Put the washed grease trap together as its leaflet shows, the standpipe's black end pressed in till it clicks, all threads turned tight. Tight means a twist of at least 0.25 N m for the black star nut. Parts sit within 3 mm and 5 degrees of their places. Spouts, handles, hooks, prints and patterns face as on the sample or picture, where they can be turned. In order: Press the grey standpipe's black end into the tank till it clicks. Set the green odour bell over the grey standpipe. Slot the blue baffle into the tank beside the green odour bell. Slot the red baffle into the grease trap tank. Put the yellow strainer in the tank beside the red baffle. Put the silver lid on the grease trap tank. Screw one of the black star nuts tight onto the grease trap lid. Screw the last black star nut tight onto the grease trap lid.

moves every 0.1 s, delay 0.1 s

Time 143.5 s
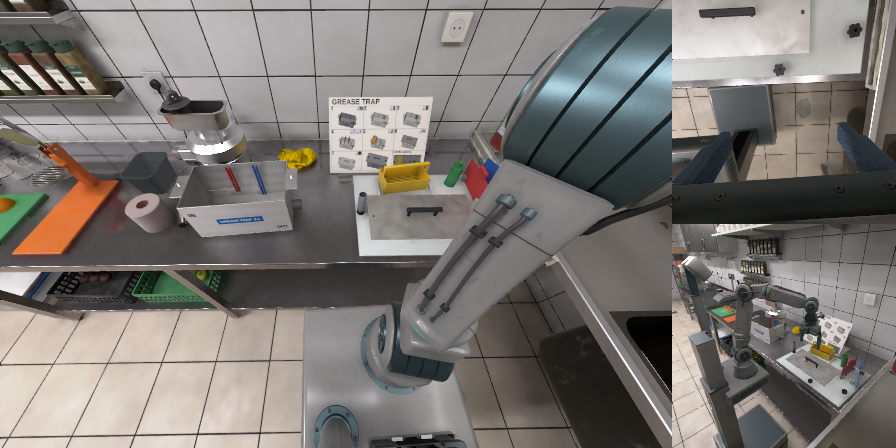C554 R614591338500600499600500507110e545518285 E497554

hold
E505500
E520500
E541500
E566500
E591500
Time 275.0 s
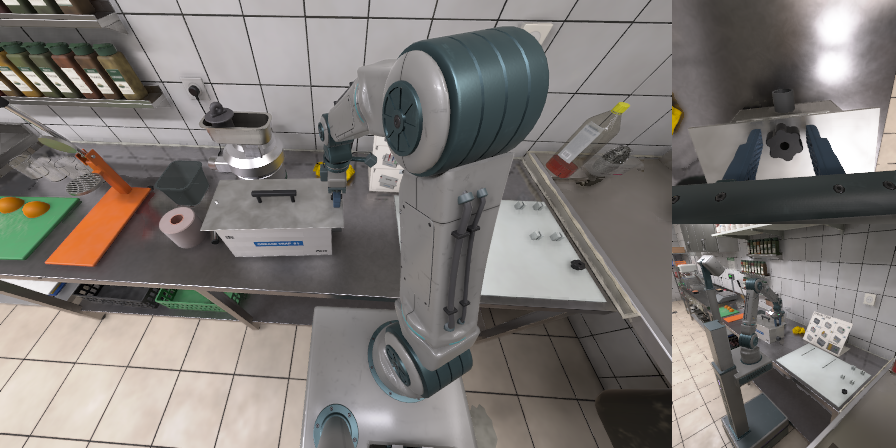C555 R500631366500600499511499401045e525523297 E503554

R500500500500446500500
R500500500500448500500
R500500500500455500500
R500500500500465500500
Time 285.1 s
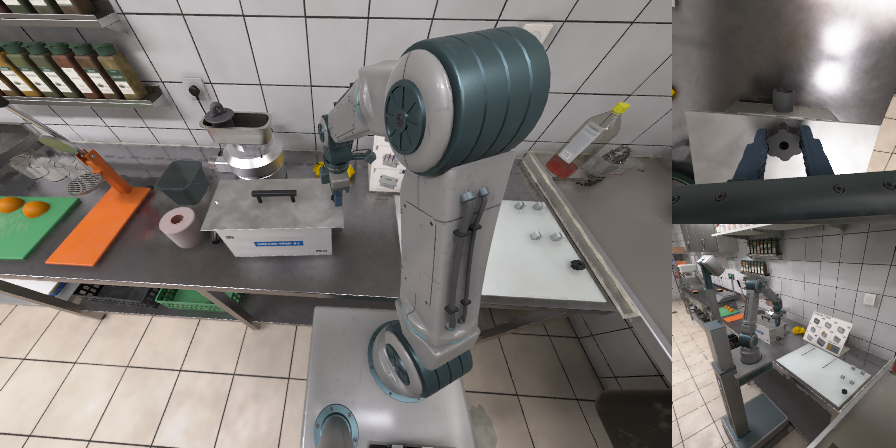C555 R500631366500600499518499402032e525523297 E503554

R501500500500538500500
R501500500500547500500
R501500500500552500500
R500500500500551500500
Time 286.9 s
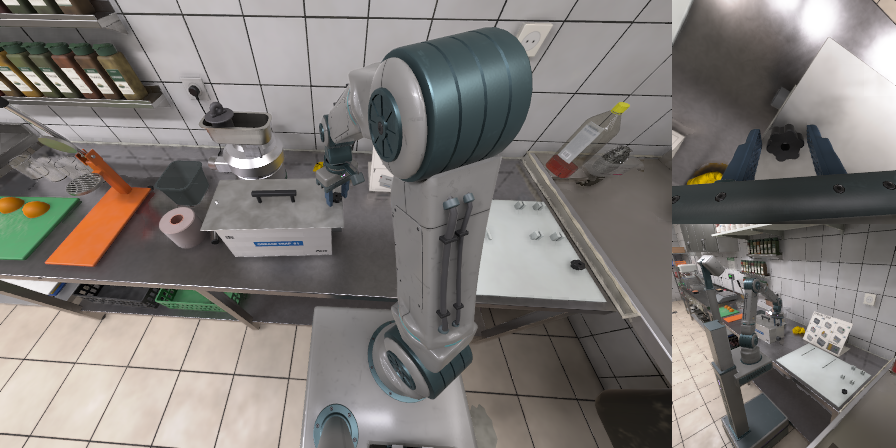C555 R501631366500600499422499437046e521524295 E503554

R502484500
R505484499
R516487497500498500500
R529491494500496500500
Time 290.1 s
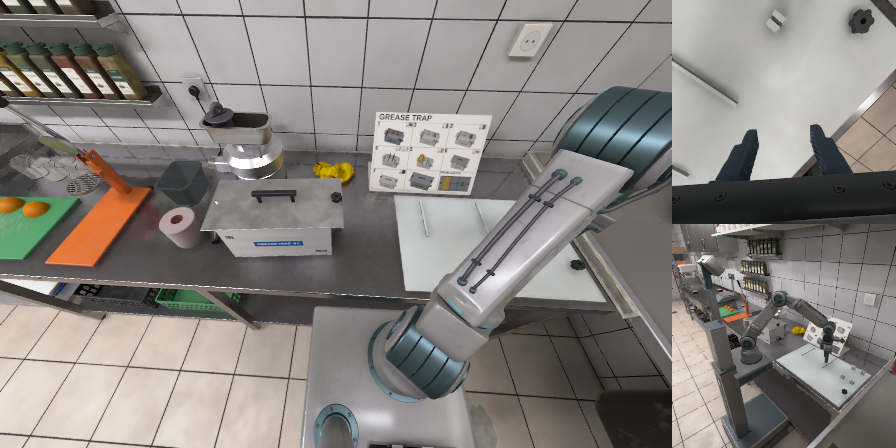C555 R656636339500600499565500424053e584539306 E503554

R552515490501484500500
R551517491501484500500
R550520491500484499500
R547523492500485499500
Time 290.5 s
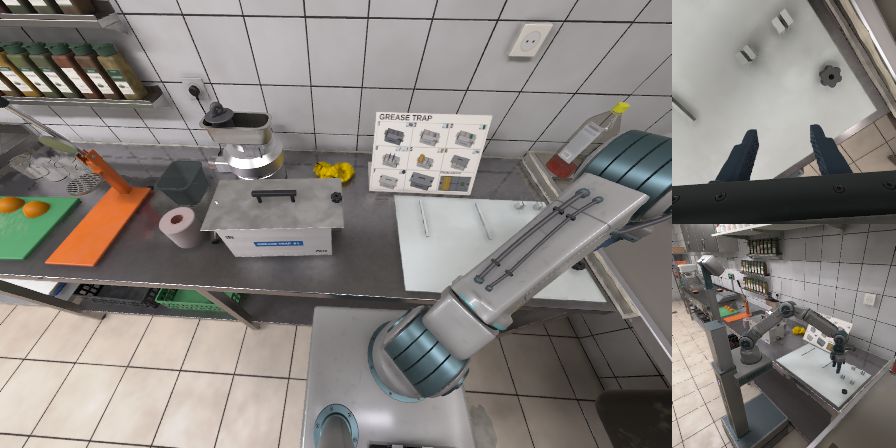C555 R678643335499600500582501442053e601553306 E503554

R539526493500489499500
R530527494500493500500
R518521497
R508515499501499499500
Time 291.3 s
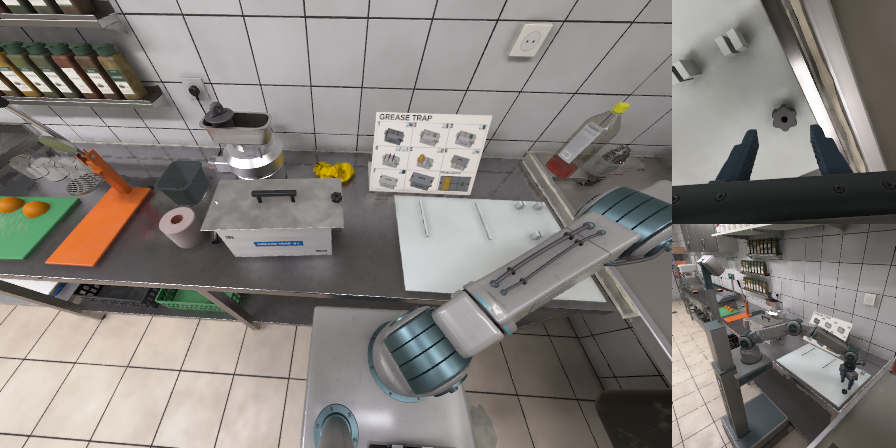C555 R698658331500600500591500458053e617574303 E503554

R500504500
R501510500499500500500
R501519499499501501500
R501525499
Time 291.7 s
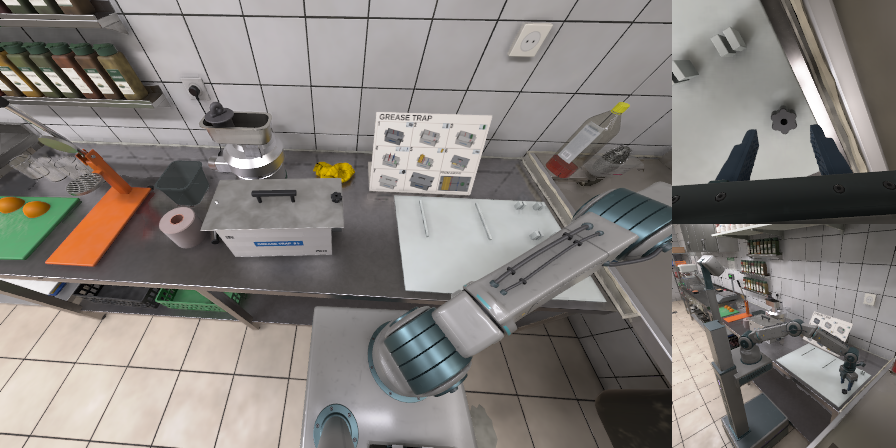C555 R698661331500600500591500458053e618575304 E503554

R500526500500501500500
R500523500
R500517500
R500511500
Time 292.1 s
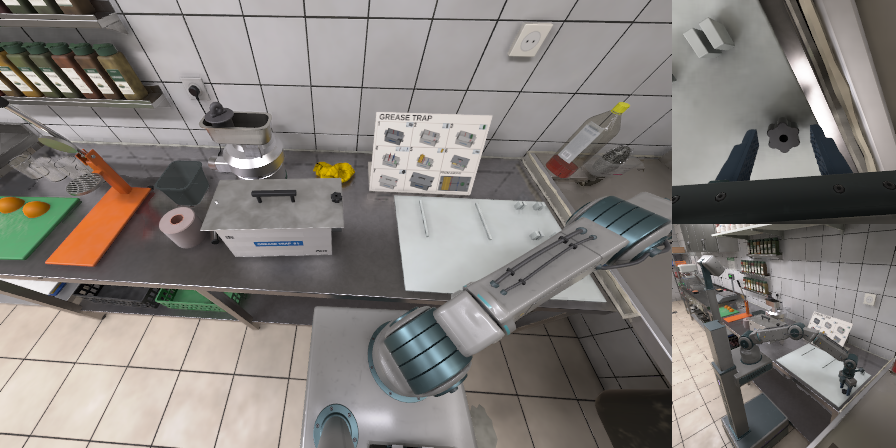C555 R698671331499600499590500457053e620580304 E503554

R500505500
hold
hold
R500500500500500500460
R500500500500500500460
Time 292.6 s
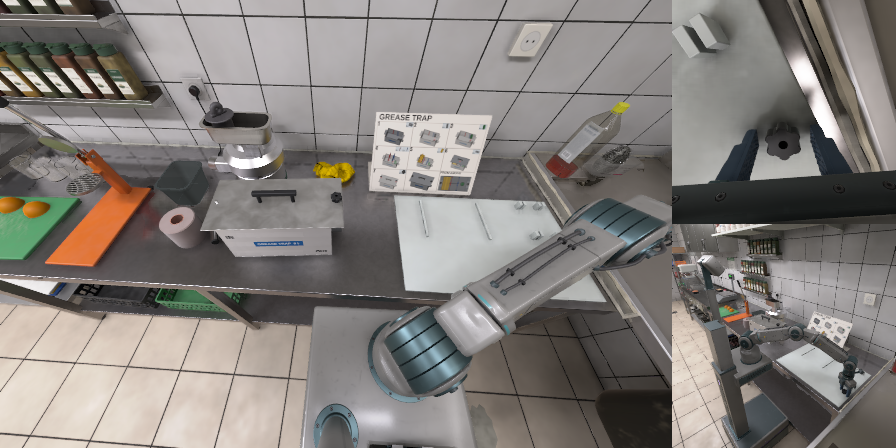C555 R698673331500600499590500457053e620582305 E503554

R500500500500500500460
R500500499500500500490
R500497500500500500490
R500492500500500500490
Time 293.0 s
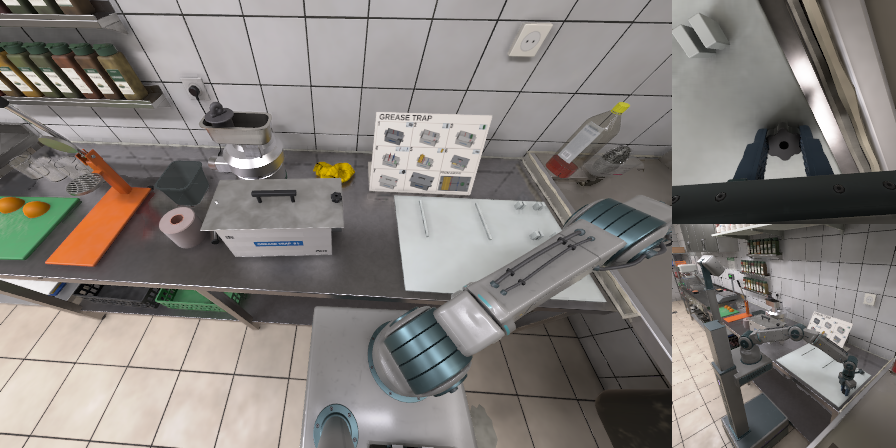C555 R698673331499600499590500457031e620582305 E503554

R500485500
R499477500
R499476500
R500481500
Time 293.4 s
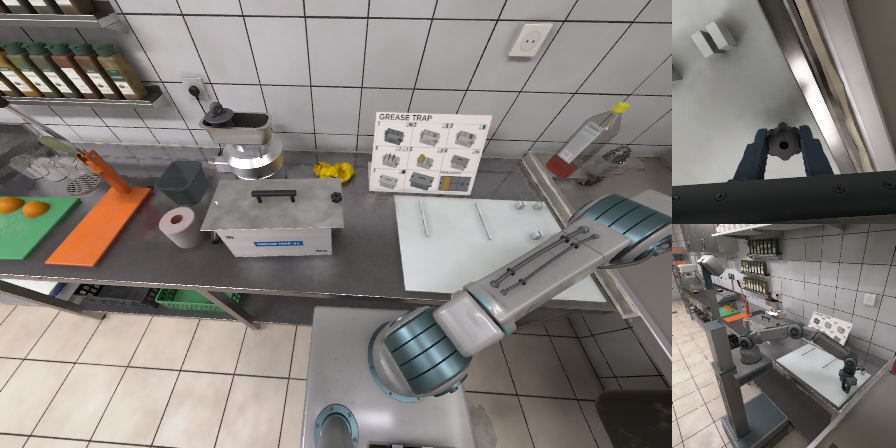C555 R698666331500600500590500457031e619579304 E503554

R500490500
hold
hold
hold
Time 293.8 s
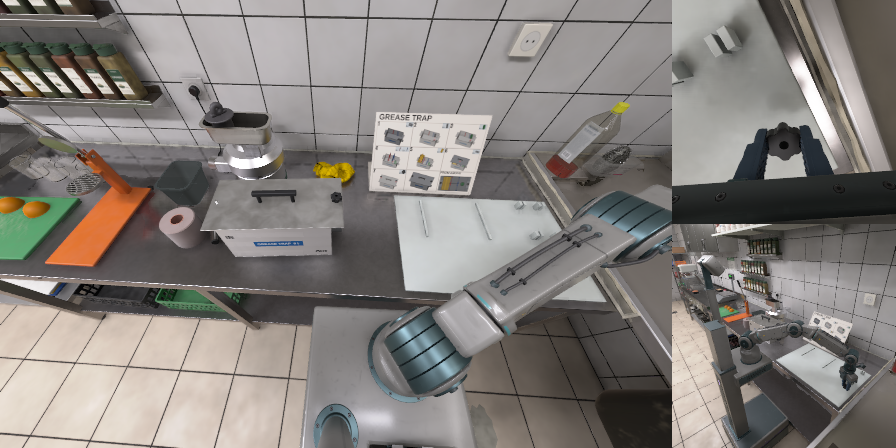C555 R698662331499600499590500457031e619576304 E503554

R499494500
R496486500500499500500
R486477501500496500500
R475472503500493500500
R463469505500489500500
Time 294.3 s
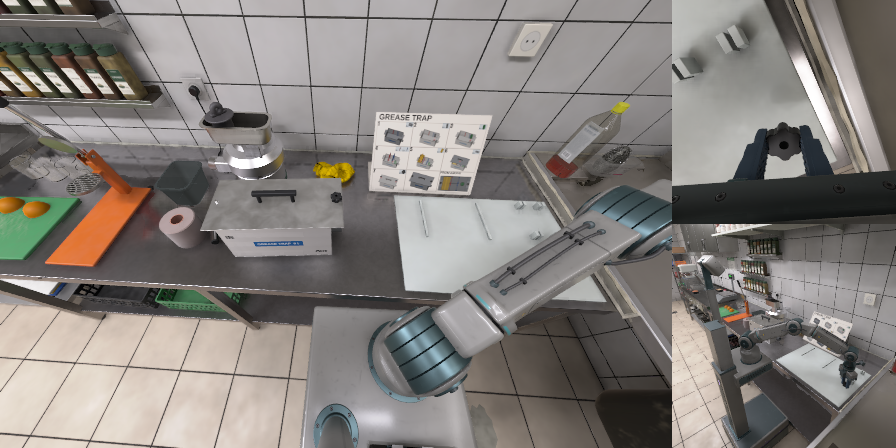C555 R695657331499600500591500459031e616571303 E503554

R455470505500486500500
R453475505500483500500
R454479505499481501500
R455482506499481501500
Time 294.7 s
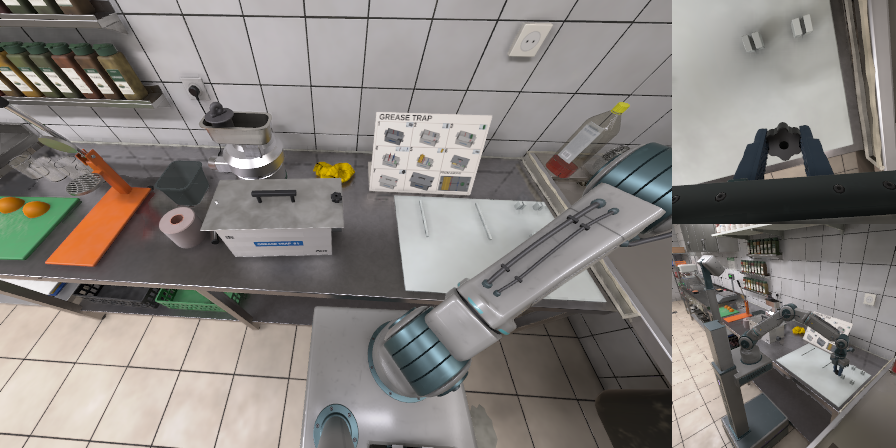C555 R678644333501600500598499478031e602551302 E503554

R456483505500481501500
R455485505500480501500
R455486505500480500500
R455486506500481500500
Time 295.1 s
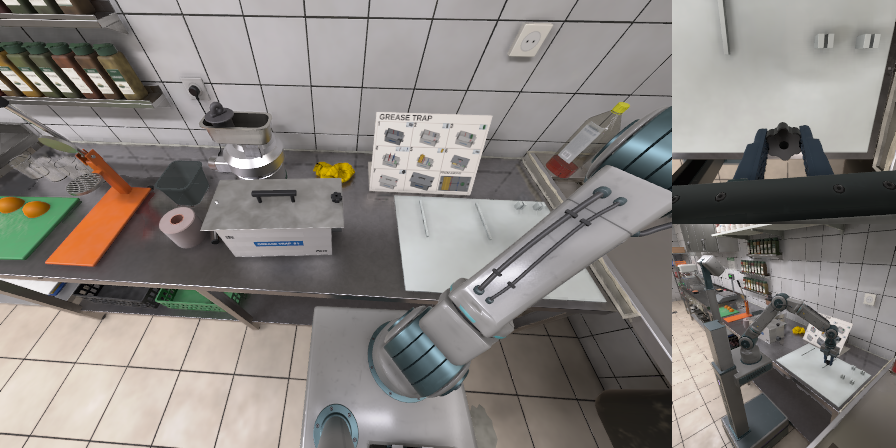C555 R659637335500600500600500508031e589538298 E503554

R454486505500481500500
R454488505500481501500
R454489506499481501500
R455489505499481500500
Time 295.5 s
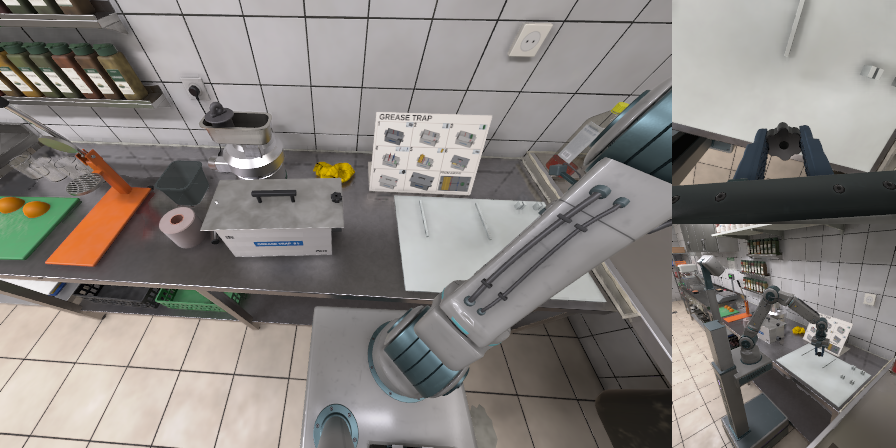C555 R639631338500600500593500536031e576528293 E503554

R454489505500481500500
R454489505500481501500
R454490506500480501500
R454490506500481500500
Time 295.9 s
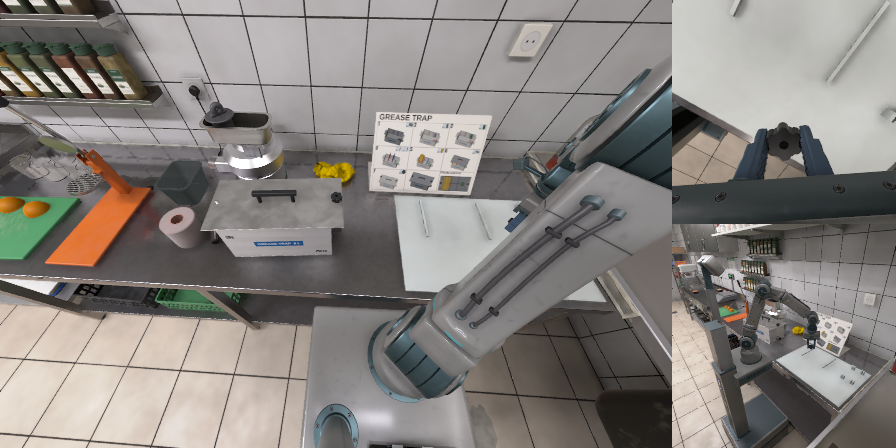C555 R619627340500600500579500561031e565522287 E503554

R454490505500481500500
R454491505500481501500
R453492506500481501500
R453491506500481500500
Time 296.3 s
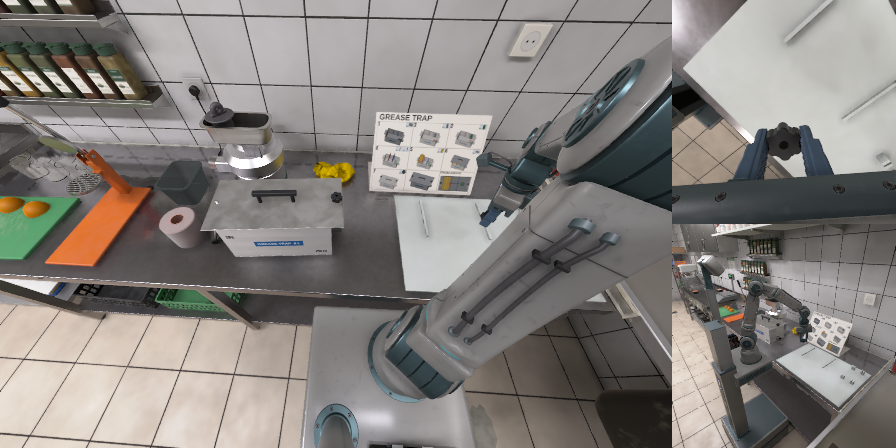C555 R599623342500600500558500581031e554519280 E503554

R453491505500481500500
R454492505500481501500
R454493506500480501500
R453493506500480500500
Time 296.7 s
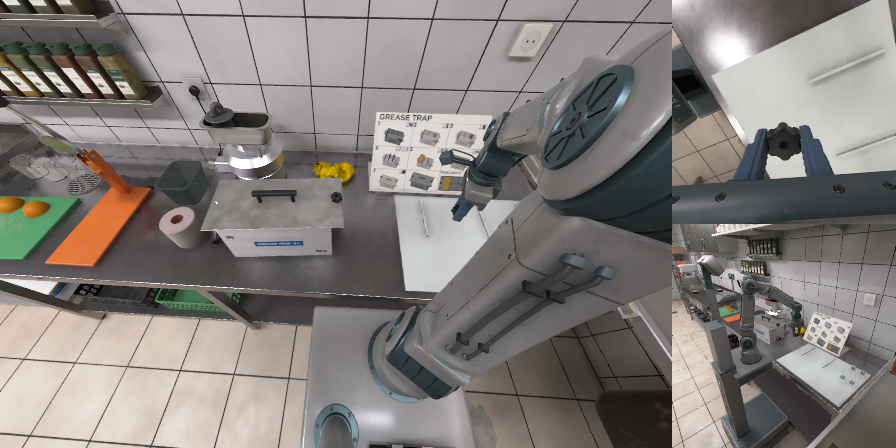C555 R579619344500600500533500594031e546517274 E503554

R453492506500481500500
R454493505500481501500
R454494505500481501500
R453494506500481500500
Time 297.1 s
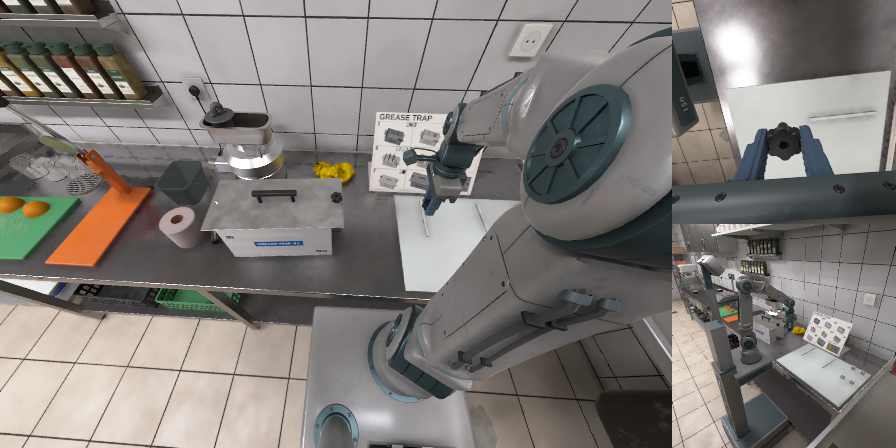C555 R559616347500600500504500600031e541516270 E503554

R453493506500481500500
R453494505500481501500
R454494505500481501500
R453494506500481500500
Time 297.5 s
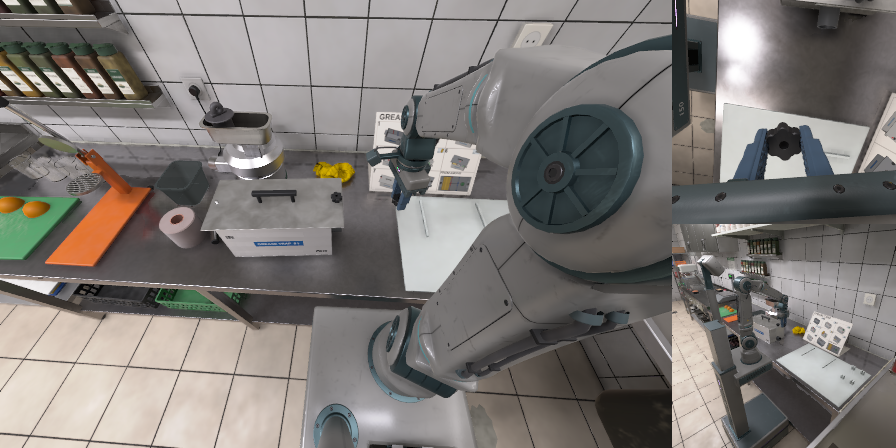C555 R538613349500600500476500597031e538516269 E503554

R453495506500481500500
R453496506500480501500
R453495506500480501500
R453495506500481500500
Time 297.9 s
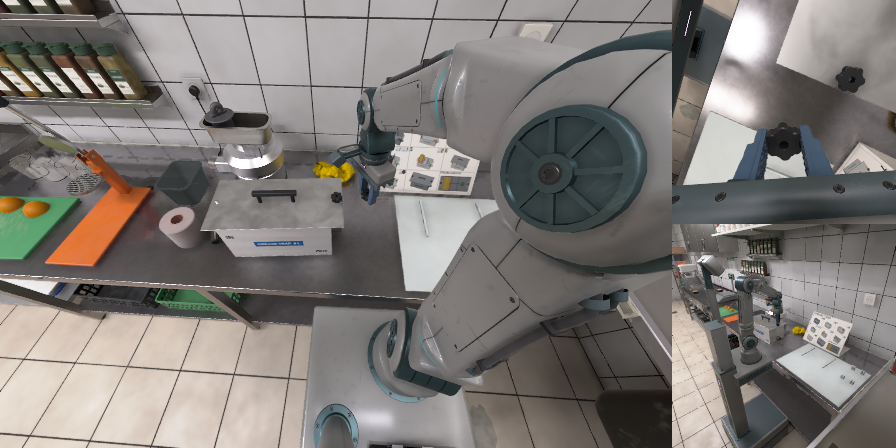C555 R518611351500600500448500586031e537516273 E503554

R453496505500481500500
R453496505500481501500
R453496506500481501500
R453497506500481500500
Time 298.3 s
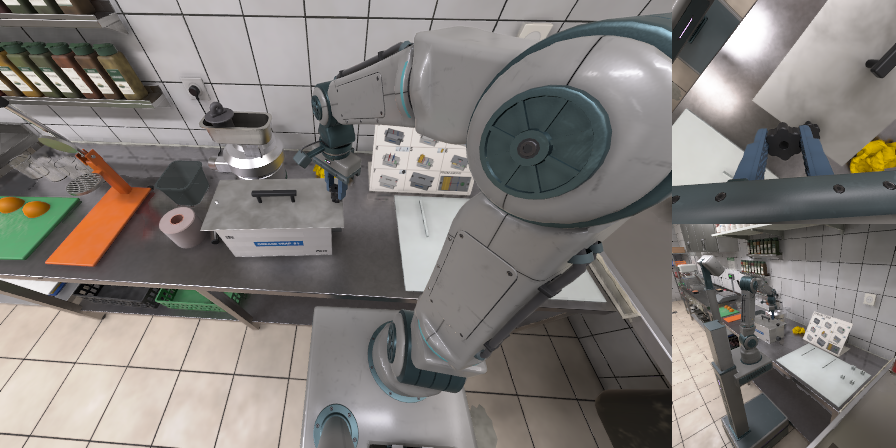C555 R497609353500600500426500567031e537518281 E503554

R453497506500481500500
R453497505500481500500
R453498505500481501500
R453498506500481501500
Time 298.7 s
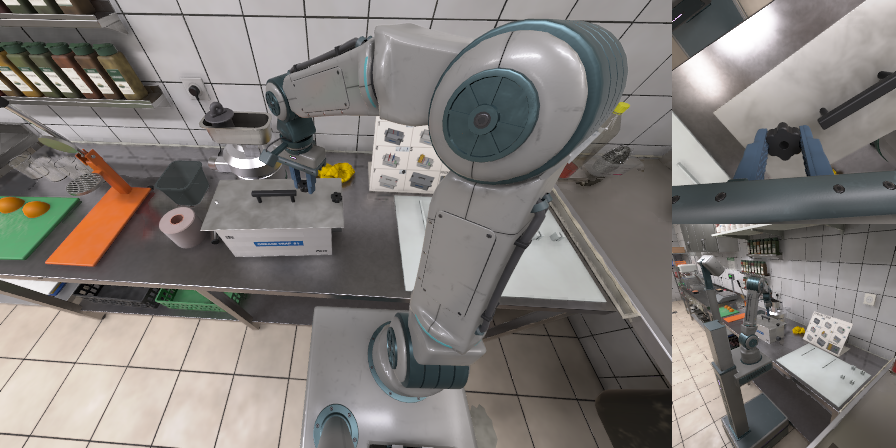C555 R477608356500600499410501544031e534521294 E503554

R453498506500480500500
R453499505500480500500
R453500505500481500500
R453500506500481501500
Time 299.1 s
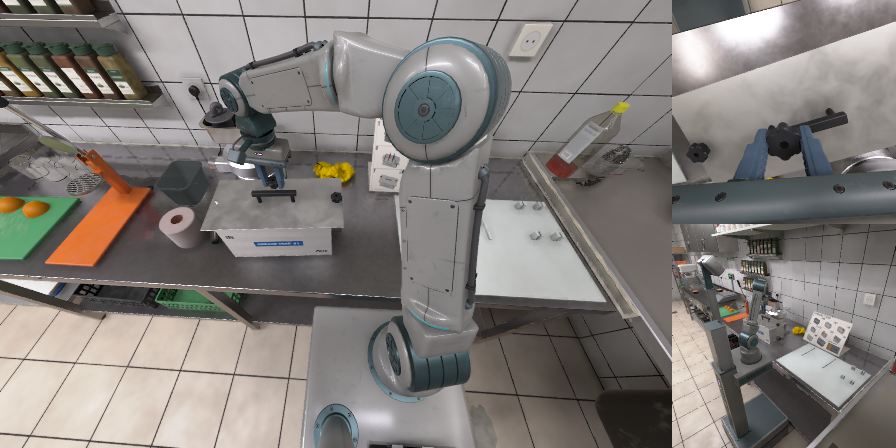C555 R456607358500600499401500515031e526528307 E503554

R452501506501481501500
R452502505501481501500
R450503505500481500500
R448506506500483500500
